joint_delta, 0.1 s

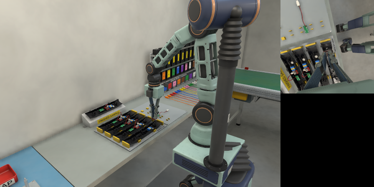R joints -9 2 -15 132 1 46 84, 354 -31 890, 1 0 -100, -100 1 -1, 8. Torso joints 255. Base. Camera -306 800 1448, 63 -68 -37, -74 -67 -3

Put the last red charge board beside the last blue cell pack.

R454499543511504489585492 B500500500
